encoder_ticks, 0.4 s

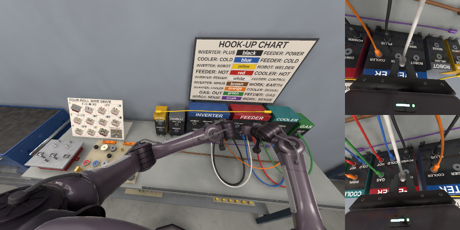R joints 29 19 -7 85 -41 -60 44, 698 -244 1086, 69 5 -73, -10 99 -3, 18. L joints 50 0 -60 72 -5 -88 77, 650 -41 1091, 65 24 -72, -32 95 3, 18. Torso joints 888. Base. Camera 137 23 1607, 71 24 -66, 32 -95 0
2375,2265,1969,3016,1579,1363,2546,18,2621,2047,1360,2865,1991,1047,2927,18,888,0,0,2048

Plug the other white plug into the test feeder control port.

2421,2265,1952,2850,1571,1492,2459,0,2605,2038,1360,2765,1987,1190,2904,0,888,0,0,2048
